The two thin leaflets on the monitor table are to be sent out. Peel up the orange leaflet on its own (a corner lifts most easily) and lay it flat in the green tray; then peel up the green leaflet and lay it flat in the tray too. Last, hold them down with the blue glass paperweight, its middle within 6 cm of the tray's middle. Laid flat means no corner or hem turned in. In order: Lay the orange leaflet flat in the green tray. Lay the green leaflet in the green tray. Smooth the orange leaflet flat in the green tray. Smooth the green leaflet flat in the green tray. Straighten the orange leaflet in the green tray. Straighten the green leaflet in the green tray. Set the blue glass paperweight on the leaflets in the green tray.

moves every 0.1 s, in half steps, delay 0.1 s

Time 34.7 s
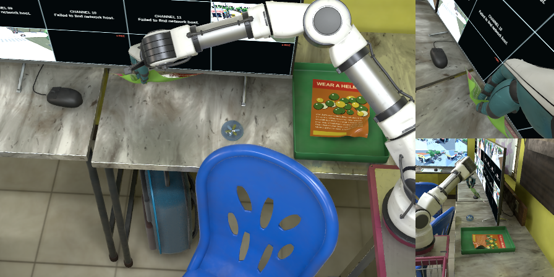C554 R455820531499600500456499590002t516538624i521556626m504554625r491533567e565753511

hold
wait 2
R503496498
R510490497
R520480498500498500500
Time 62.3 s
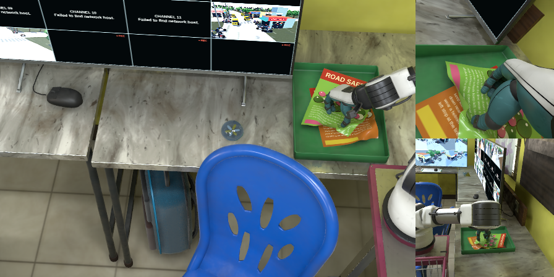C554 R591869537501600499446501584045t516514624i521574625m504575625r491533567e692770516

R502500499496500498500
hold
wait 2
Rt500493500
Rt501490502
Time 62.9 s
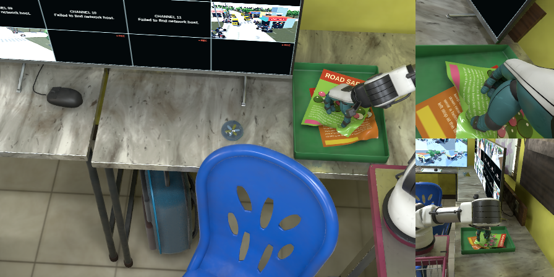C554 R591869537502600497446503584047t517512624i521574625m504575625r491533567e690768517

Rt502486501
Rt501484500
Rt499480497
Rt499479496
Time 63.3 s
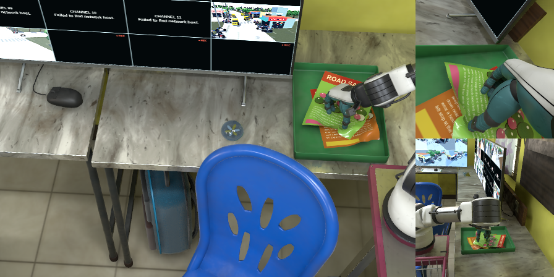C554 R591869537502600497446504584053t518506626i521573625m504575625r491533567e690768517

hold
hold
hold
hold
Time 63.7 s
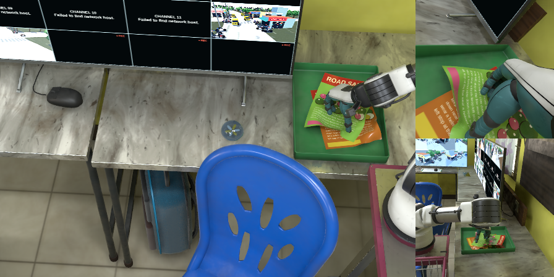C554 R591869537502600497446504584068t517490624i521571625m504574625r491533567e690768517

hold
hold
hold
hold
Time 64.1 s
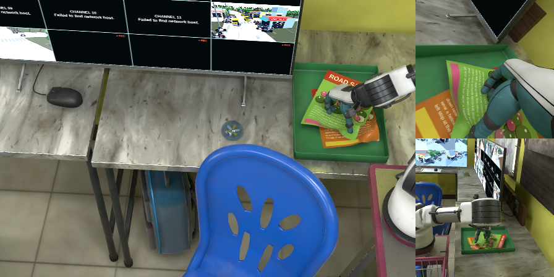C554 R591869537502600497445503584074t517485622i520573625m504575625r491533567e690768517

hold
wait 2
R499500498499494498500
R496500498499488498500
R495500499500484500500
